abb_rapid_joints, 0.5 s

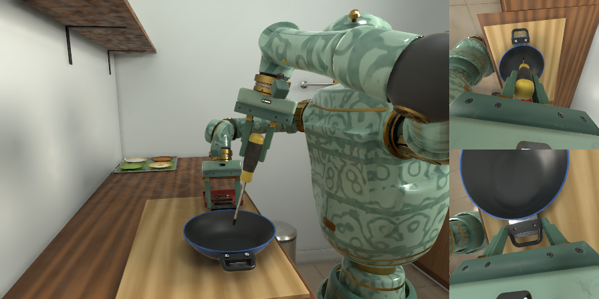R joints 88 42 -79 120 -121 84 -31, 451 -71 75, 5 42 -91, 99 -12 0, 71. L joints 125 43 -80 123 -115 116 109, 436 143 263, 23 -8 -97, 88 -40 25, 29. Torso joints 223. Base. Camera 621 698 384, -22 -96 -19, -97 22 -1
T_ROB_R: MoveAbsJ [87.9,42.3,-79.2,120.3,-121.1,84.4,-31.3], vmax, fine, tool0;
T_ROB_R: g_MoveTo 71.3;
T_ROB_L: MoveAbsJ [125.0,43.4,-80.3,123.0,-114.8,116.3,109.0], vmax, fine, tool0;
T_ROB_L: g_MoveTo 29.3;
Set_torso [222.6];
Set_base [0.0,0.0,0.0];

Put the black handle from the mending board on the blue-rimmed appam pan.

T_ROB_R: MoveAbsJ [87.5,42.3,-79.4,120.3,-121.4,84.0,-31.2], vmax, fine, tool0;
T_ROB_R: g_MoveTo 61.2;
T_ROB_L: g_MoveTo 19.3;
